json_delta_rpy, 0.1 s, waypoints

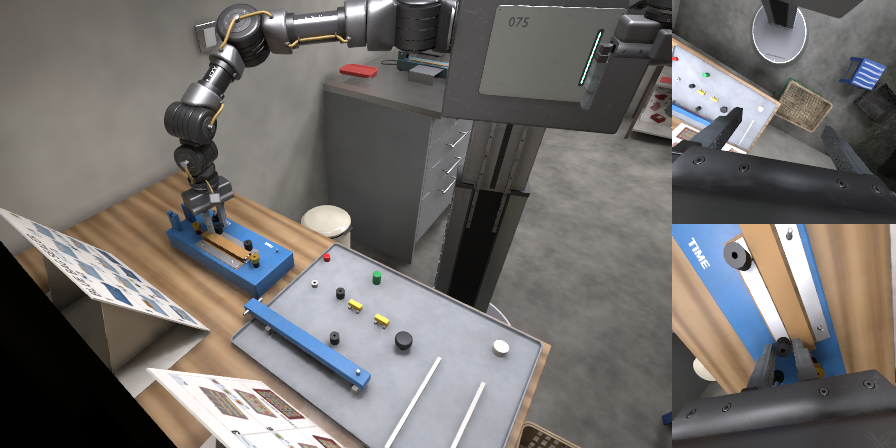R 355 -688 86, 0 0 -100, 87 -49 0, 26. L 296 112 466, 0 0 -100, 0 100 0, 110. Camera 991 -151 714, -73 -24 -64, -30 95 -2

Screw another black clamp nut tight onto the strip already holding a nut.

{"right": {"position": {"x": -0.2, "y": 0.5, "z": 0.2}, "rotation": {"roll": 0.0, "pitch": 0.0, "yaw": -0.5}, "grip": 0.13}, "left": {"position": {"x": -0.3, "y": 1.1, "z": 0.0}}}
